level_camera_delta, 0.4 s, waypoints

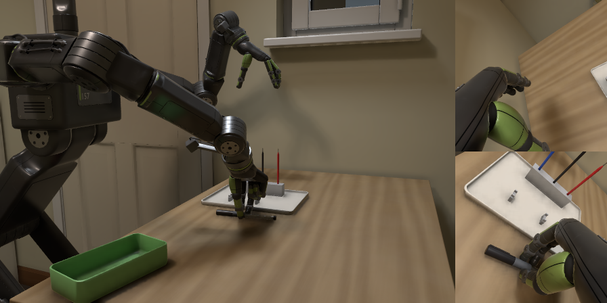R 32 302 915, -1 100 0, 41 0 91, 8, tips 15 34 124, 24 56 126, 6 57 125, -10 41 57, -21 41 52. L 94 5 1270, 0 100 0, -96 0 27, 96, tips 15 12 123, 21 -106 124, 4 -106 125, -13 -107 122, -28 -104 102. Base. Camera 317, 0 17 99, 100 2 0

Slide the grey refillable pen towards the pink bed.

R457500484500500500492t501510497i499494498m500497499r500502499l500500500 L500500500500500500500 B501500501
